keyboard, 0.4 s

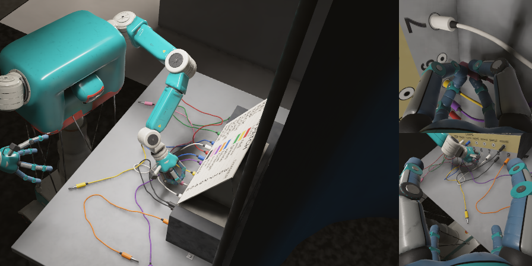R -338 1212 912, 84 38 38, -13 83 -55, 126, tips 0 -73 123, 73 0 123, 0 73 123, -73 0 123. L 113 1460 1052, 59 76 -28, -79 46 -41, 8, tips 0 15 122, 5 0 117, 0 -7 117, -17 0 122. Base. Camera 1513, 10 74 66, 99 -13 0

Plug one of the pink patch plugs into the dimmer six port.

L> d11 r2 s2 e1 l1 x8
